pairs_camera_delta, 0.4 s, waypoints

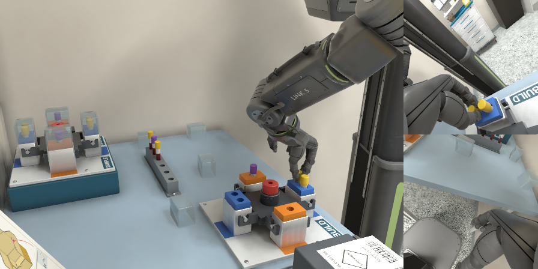R 273 27 1171, 39 91 12, -92 37 14, 81, tips 13 -10 103, 18 89 104, 3 90 105, -11 90 102, -24 88 86. L 210 82 802, 1 91 42, -81 25 -53, 6, tips 12 -27 104, 20 -42 105, 6 -49 105, -9 -36 47, -18 -35 43. Base. Camera 1287, 0 -93 -36

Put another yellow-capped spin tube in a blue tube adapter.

R: position x=+0 y=+0 z=+0 rotation rx=+0.2 ry=-0.1 rz=+0.2 thumb thumb_x=+0 thumb_y=+0 thumb_z=+0 | L: position x=+0 y=-1 z=+0 rotation rx=+0.0 ry=+0.0 rz=-0.6 grip=+2 thumb thumb_x=+0 thumb_y=+1 thumb_z=+0 index index_x=+0 index_y=-1 index_z=+0 middle middle_x=+0 middle_y=-2 middle_z=+0 ring ring_x=+0 ring_y=+0 ring_z=+0 little little_x=+1 little_y=+1 little_z=+0 | base forward=+0 left=+0 turn_left=+0.0
